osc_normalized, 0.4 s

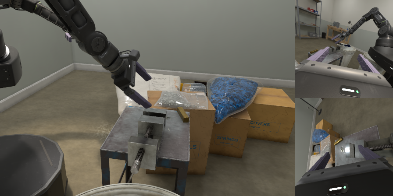R 505 -467 690, 72 0 -69, -49 -71 -51, 110. L 482 67 792, -18 -98 -7, -98 18 2, 110. Camera 73 -1066 980, 54 74 -40, 82 -58 3

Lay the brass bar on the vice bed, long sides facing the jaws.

[0.427, 0.177, -0.101, -0.209, 0.100, 0.060, -1.00, 0.000, 0.000, 0.000, 0.000, 0.000, 0.000, -1.00]
